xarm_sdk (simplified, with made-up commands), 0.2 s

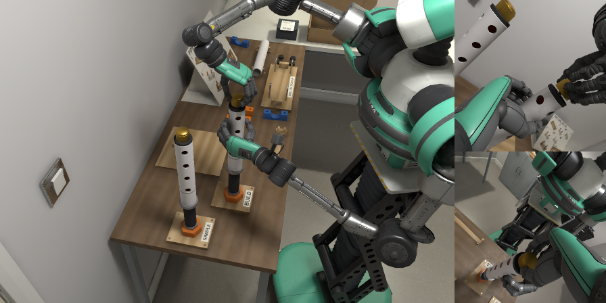R 424 -153 456, -1 3 -100, -99 17 1, 28, tips 15 24 124, 21 67 125, 4 67 125, -12 59 122, -28 61 109. L 428 -147 369, -5 -100 2, -100 5 0, 42, tips 15 -15 124, 21 -72 125, 4 -73 125, -13 -73 122, -28 -70 109. Base. Camera 588 718 1114, -11 -70 -70, -99 14 1
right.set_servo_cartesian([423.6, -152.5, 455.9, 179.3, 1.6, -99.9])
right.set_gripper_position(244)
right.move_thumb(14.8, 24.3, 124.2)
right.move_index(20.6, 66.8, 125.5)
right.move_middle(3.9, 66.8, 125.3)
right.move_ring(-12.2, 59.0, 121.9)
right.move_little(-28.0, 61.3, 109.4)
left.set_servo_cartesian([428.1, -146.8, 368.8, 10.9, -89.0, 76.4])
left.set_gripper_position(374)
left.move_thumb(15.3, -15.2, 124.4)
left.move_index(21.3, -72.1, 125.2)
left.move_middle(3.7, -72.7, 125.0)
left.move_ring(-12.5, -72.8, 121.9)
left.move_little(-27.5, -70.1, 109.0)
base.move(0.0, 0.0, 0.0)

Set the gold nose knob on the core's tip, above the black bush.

right.set_servo_cartesian([422.0, -152.7, 454.6, 178.9, 2.2, -124.6])
right.set_gripper_position(114)
right.move_thumb(18.5, 55.1, 113.1)
right.move_index(19.8, 47.0, 118.6)
right.move_middle(4.7, 55.9, 121.4)
right.move_ring(-12.3, 59.0, 121.9)
left.set_servo_cartesian([428.1, -147.0, 368.7, 21.1, -88.9, 66.2])
left.set_gripper_position(242)
left.move_thumb(17.2, -46.9, 116.0)
left.move_index(20.3, -54.1, 120.7)
left.move_middle(3.8, -61.7, 122.1)
left.move_ring(-12.4, -67.6, 121.0)
left.move_little(-27.4, -68.0, 108.9)
base.move(0.0, 0.1, 0.0)
